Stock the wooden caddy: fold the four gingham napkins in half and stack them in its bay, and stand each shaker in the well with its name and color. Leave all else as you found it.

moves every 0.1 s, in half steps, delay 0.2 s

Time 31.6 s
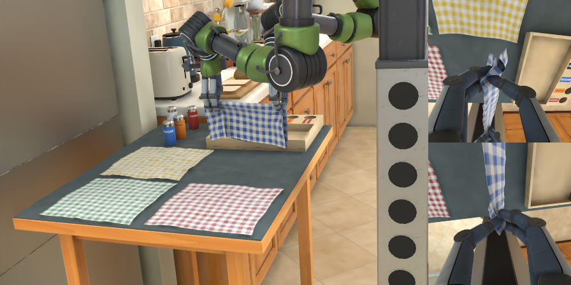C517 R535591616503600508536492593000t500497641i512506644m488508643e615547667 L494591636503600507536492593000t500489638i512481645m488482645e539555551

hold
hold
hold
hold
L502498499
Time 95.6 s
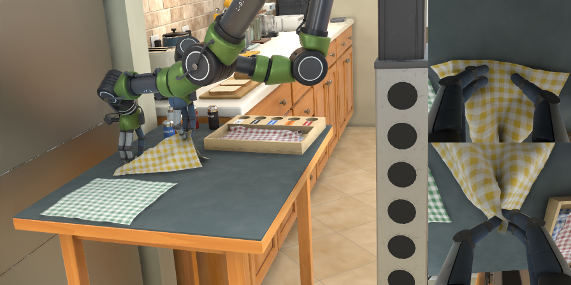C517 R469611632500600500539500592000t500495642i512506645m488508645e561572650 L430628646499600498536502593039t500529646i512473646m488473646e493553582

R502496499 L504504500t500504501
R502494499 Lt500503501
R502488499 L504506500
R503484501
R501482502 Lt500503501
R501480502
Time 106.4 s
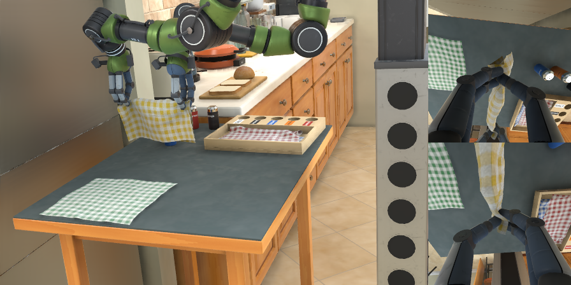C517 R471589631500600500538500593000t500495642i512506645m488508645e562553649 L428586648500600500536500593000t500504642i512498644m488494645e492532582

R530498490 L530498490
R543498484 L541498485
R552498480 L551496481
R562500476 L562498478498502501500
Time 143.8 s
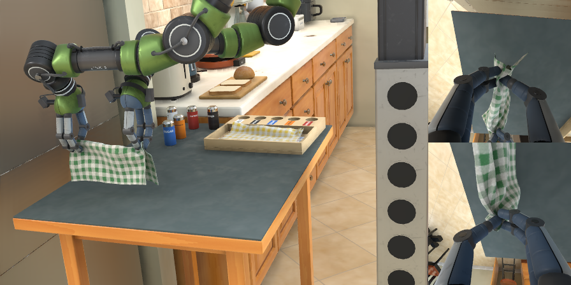C517 R446596570495599488537513592000t500495643i512506645m488507645e535539629 L405598584500600500538500592000t500507643i512493645m488494645e484535556

hold
R511498506 L511498506
R521498509 L522498510
R535498516 L536498518498500501500
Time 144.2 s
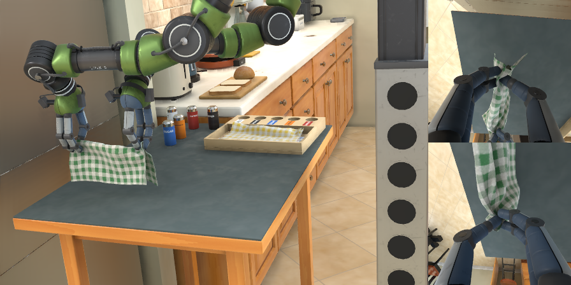C517 R446596570495599487537513592000t500495643i512506645m488507645e535540629 L406598584500600500538500592000t500507643i512493645m488494645e485535556

R546498522 L547496524
R557498528 L558498530
R565498531 L567498535498500501500
R573500535502500499500 L573498541496500502500
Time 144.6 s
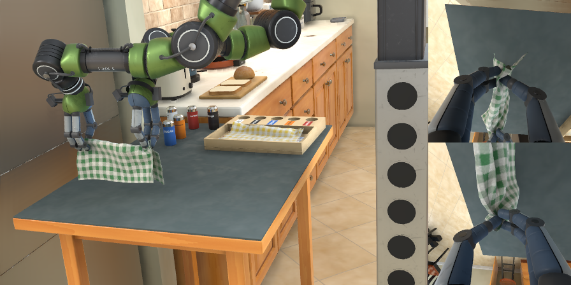C517 R453596573495599487537514592000t500495643i512506645m488507645e542544632 L412598588499600499538501592000t500507643i512493645m488494645e491539556

R579500539 L579498545
R585500543 L585498547496500502500
R588500545502502499500 L588500550
R592500548 L591500553496500502500
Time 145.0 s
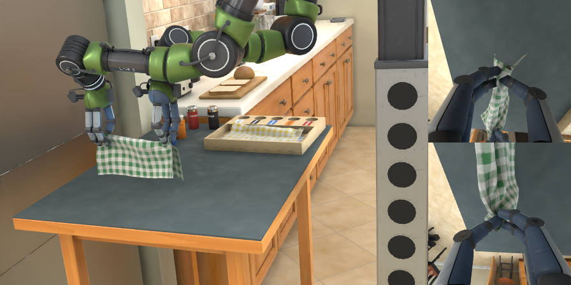C517 R463596578495599488538513592000t500495643i512506645m488507645e550548636 L423598594499600497538503592000t500507643i512493645m488494645e499544557

R593500550 L592500555
R593500552502500499500 L596500558496500502500
R594502554 L596500558496502502500
R594502554504500498500 L596500559494502502500
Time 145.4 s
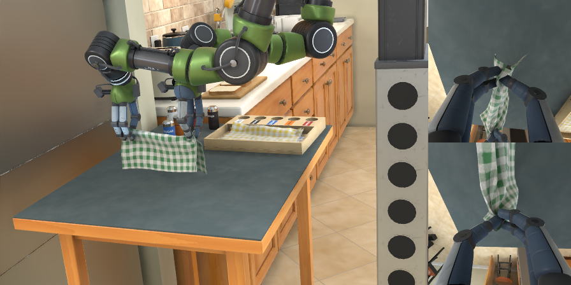C517 R480596587495599489538512592000t500495643i512506645m488507645e568554644 L440599603498600495538505592000t500507643i512493645m488494645e514550558

R597502555 L596502559494502502500
R599502554 L598504559493500503500
R599502554502502499500 L600506558493500503500
R599502554502502499500 L600506558493500503500
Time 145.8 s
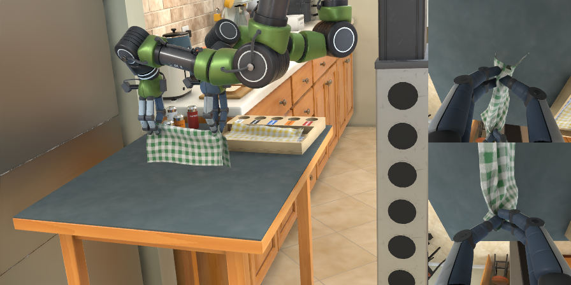C517 R494597595495599490538511592000t500495643i512506645m488507645e580555649 L454599612497600492539509592000t500507643i512493645m488494645e522552558

R597504555 L598508559493502503500
R592504555504500498500 L593510557491502504500
R588506554 L587510559491502504500
R580504557504502498500 L581510559491500504500
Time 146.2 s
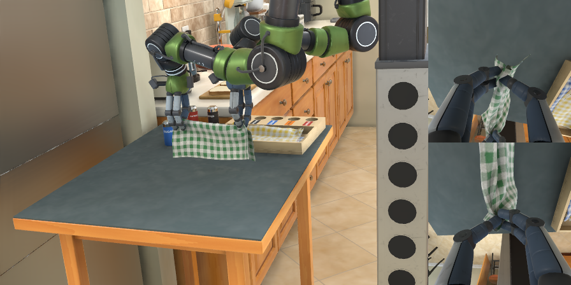C517 R512597605495599491539510591000t500495643i512506645m488507645e602552658 L472601623494599486539515591000t500507643i512493645m488494645e531554557

R573506561 L574510562489500505500
R563506563504502498500 L564510564491500504500
R557506563 L556510567491502504500
R548506562506500498500 L549510566
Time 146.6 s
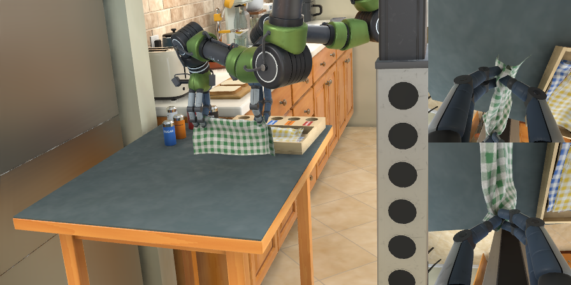C517 R525598616496600493540508591000t500495643i512506645m488507645e617547660 L485603633491597479539522589000t500507643i512493645m488494645e533553560

R544508564506500498500 L545510566494500502500
R539508562507500497500 L540510564
R536508561507500497500 L535508563497500503500
R530506557507500497500 L532506560
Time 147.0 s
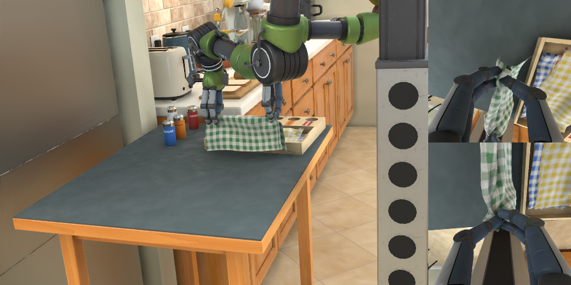C517 R532600627497600495540506591000t500495643i512506645m488507645e627543655 L492604645490596476539526588000t500507643i512493645m488494645e532552567

R524504553507500497500 L527504558
R521504550507500495500 L522502552500500500500
R519502546507500497500 L520502548
R517502541506500498500 L518502542
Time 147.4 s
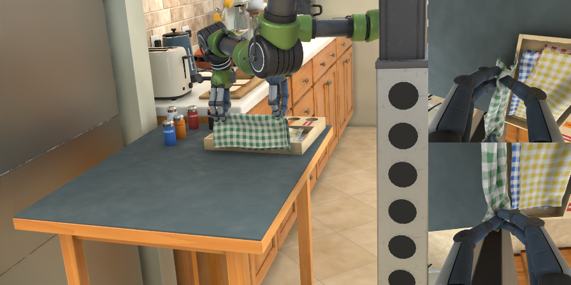C517 R536601635498600498540502591000t500495643i512506645m488507645e630541648 L497606654489596474539528588000t500507643i512493645m488494645e531550572

R515502537506500498500 L516502539
R513502531506500498500 L514500533
R513502527506500498500 L512498528
R511500521 L511498521
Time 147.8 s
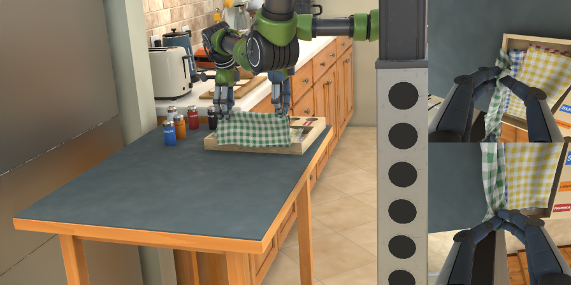C517 R539601643500600502540498591000t500495643i512506645m488507645e630540639 L499606662489596474539528588000t500507643i512493645m488494645e530548580

R509500516504500498500 L510500518
R507500512 L508500514
R506500508 L506500510
R502500506502500499500
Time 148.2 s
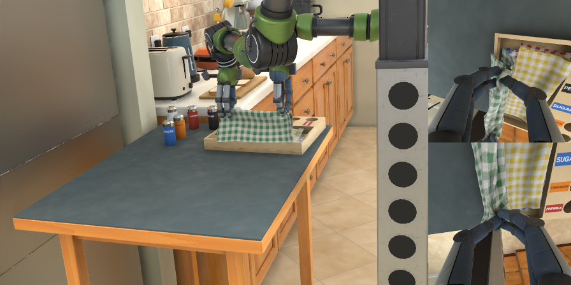C517 R541601647501600504540496591000t500495643i512506645m488507645e630540635 L501606665489596474539528588000t500507643i512493645m488494645e529547583

R502498504 L503498501
hold
R502498499
hold
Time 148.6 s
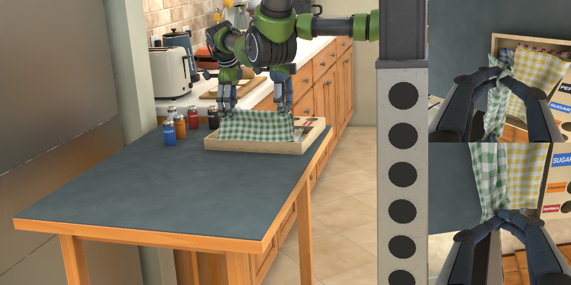C517 R541601648501600504540495591000t500495643i512506645m488507645e629540634 L501606666489596474539528588000t500507643i512493645m488494645e529546584

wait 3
R500500494 L498500496
hold
hold
L500500496
hold
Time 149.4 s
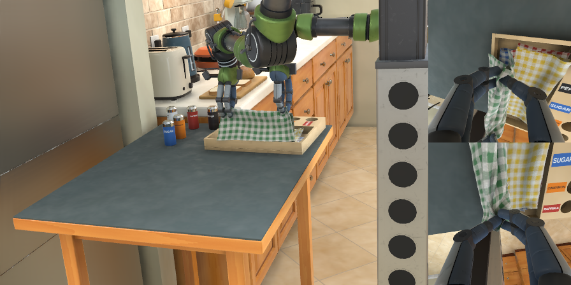C517 R541601647501600504540495591000t500495643i512506645m488507645e629540635 L501606666489596474539528588000t500507643i512493645m488494645e529546584

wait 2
R502500499 L502500499
R503500503502500499500 L503500501
R505502507 L502502504
R507504512504500498500 L503504507
R510506520506500498500 L505506511
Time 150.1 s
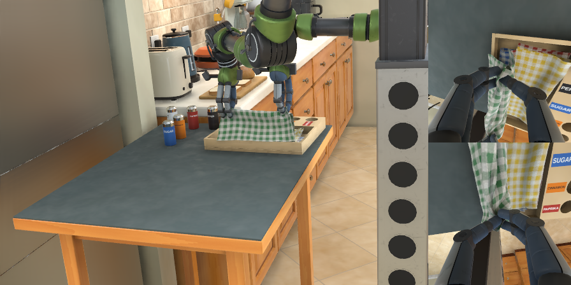C517 R541602648502600505540495591000t500495643i512506645m488507645e629540634 L501607666489596474539528588000t500507643i512493645m488494645e529546584

R512510523507500497500 L508508514
R512512528509500496500 L509510516
R512514530509500496500 L510512518
R513516531511500495500 L508514520
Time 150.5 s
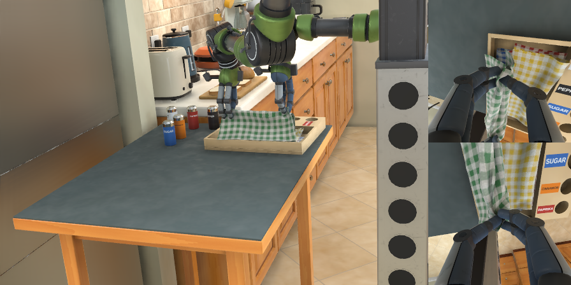C517 R543603652503600508540491591000t500495643i512506645m488507645e628540631 L502608669489596474539528588000t500507643i512493645m488494645e529545586

R512518530511500495500 L509514522
R512520530511500495500 L509514522
R512522528511500495500 L511514521
R511522526511500495500 L511512521
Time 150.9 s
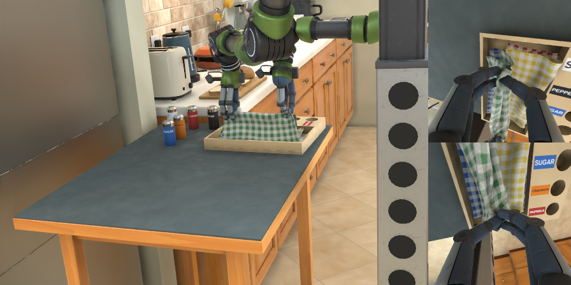C517 R545606658506599514540485590000t500495643i512506645m488507645e626541629 L504611673489596474539528588000t500507643i512493645m488494645e529543590

R511524526509500496500 L511514521
R510524524509500496500 L511514521
R512526523509500496500 L508516520
R509528522511500495500 L508516520
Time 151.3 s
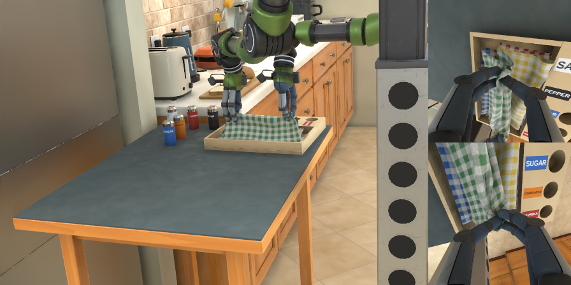C517 R547611663508598519539479589000t500495643i512506645m488507645e625541627 L505613677489596474539528588000t500507643i512493645m488494645e529541594

R511528521509500496500 L508516520
R508528520509500496500 L510516520
R509526516507500497500 L510516518
R507522512 L508512514
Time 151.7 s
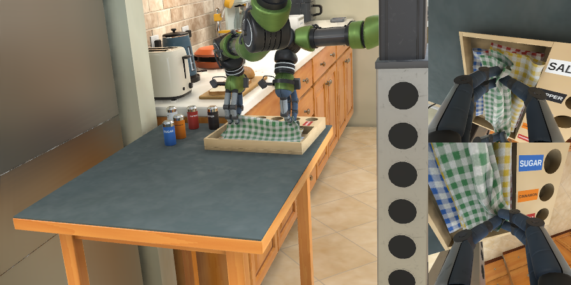C517 R548615667511596525539473588000t500495643i512505645m488507645e623542626 L507616680489596474539528588000t500507643i512493645m488494645e528538598

R506516508504500498500 L506510510
R504510505504500498500 L505506507
R503506503 L503504503
L503502501
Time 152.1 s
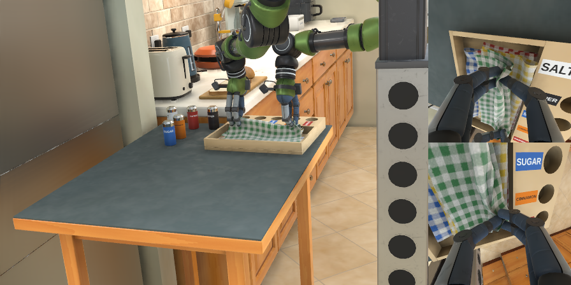C517 R549619669512596527539470587000t500495643i512505645m488507645e622542626 L508618683489596474539528588000t500507643i512493645m488494645e528536601

hold
hold
hold
R500500496 L500498494
R499500492497500503500 L499498492
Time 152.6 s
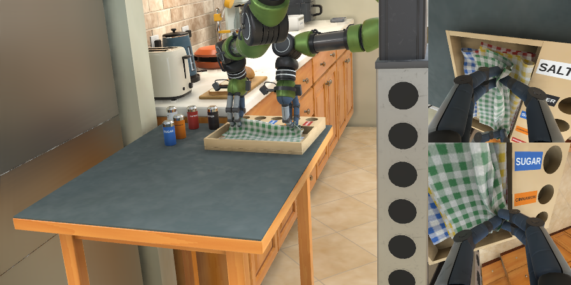C517 R549619669512595528538470587000t500495643i512505645m488507645e622542626 L508619683489596474539528588000t500507643i512493645m488494645e528536602

R497498488495500504500 L496498486496500502500
R496498484493500503500 L495498483
R495496483491500504500 L494498481494500502500
R494498481489500505500 L493498479494500502500
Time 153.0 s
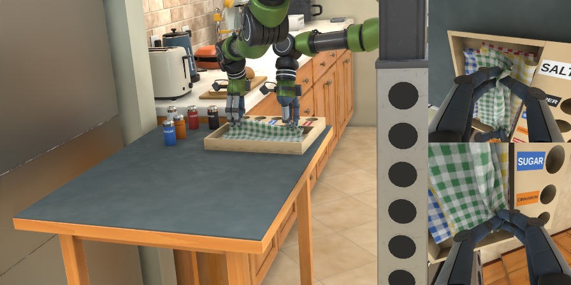C517 R549619669511596526539472588000t500495643i512505645m488507645e622542626 L507619682489596474539529588000t500507643i512493645m488494645e528536601

R494498481489500505500 L494498481493500503500
R494498481491500504500 L494498481
R496498484493500503500 L496498484495500504500
R497498488494500502500 L496498486
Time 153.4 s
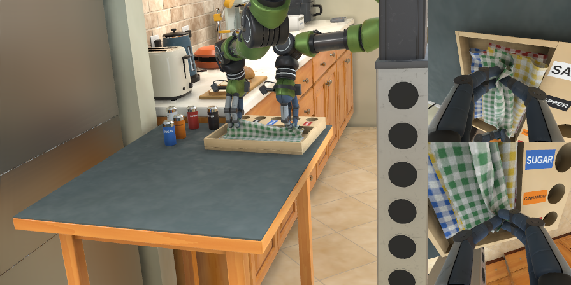C517 R548619665508598520539479589000t500495643i512505645m488507645e621542625 L506619679487594470538533586000t500507643i512493645m488494645e528537600

R499498492
hold
hold
hold
